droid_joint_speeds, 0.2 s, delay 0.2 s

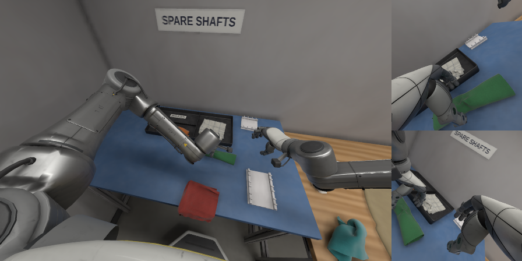R joints 83 76 -120 136 -14 -50 114, 546 -185 173, 31 12 -94, 87 35 34, 60, tips 12 13 134, 25 89 135, 7 89 136, -11 90 132. L joints 84 36 -112 120 26 -72 126, 563 9 61, 3 -4 -100, -100 3 -4, 71, tips 11 -7 134, 25 -94 135, 6 -94 135, -12 -95 131. Torso joints 838. Base. Head 12 46. Camera 135 15 638, 68 15 -72, 21 -98 0

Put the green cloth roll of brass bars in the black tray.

[-0.01, -0.01, 0.00, -0.01, -0.01, 0.00, 0.00, 0.42, 0.000, 0.000, 0.000, 0.000, 0.000, 0.000, 0.000, 0.000, 0.000, 0.000, 0.000, 0.000, 0.03, 0.02, -0.02, 0.03, -0.02, 0.01, 0.03, 0.32, 0.000, 0.000, 0.000, 0.000, 0.000, 0.000, 0.000, 0.000, 0.000, 0.000, 0.000, 0.000, 0.004, 0.000, 0.000, 0.00, 0.00, 0.00]
